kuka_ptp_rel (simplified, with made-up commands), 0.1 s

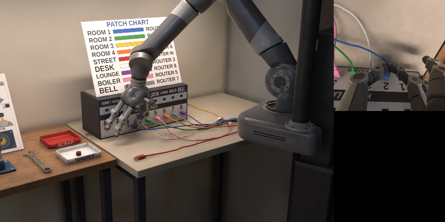R joints -3 33 25 107 -44 41 -39, 598 204 52, 21 -1 -98, 21 98 3, 0, tips 0 -15 176, 30 95 176, 0 7 178, -30 97 176. Torso joints 773. Base. Camera -509 1372 604, 60 -75 -29, -78 -62 0

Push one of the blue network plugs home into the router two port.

PTP_REL {A1 0.21, A2 0.41, A3 -0.01, A4 -0.67, A5 0.02, A6 0.28, A7 -0.58}
SET_ring({ring_x 0.0, ring_y -1.4, ring_z 0.7})
SET_base({forward -0.2, left 0.0, turn_left 0.05})
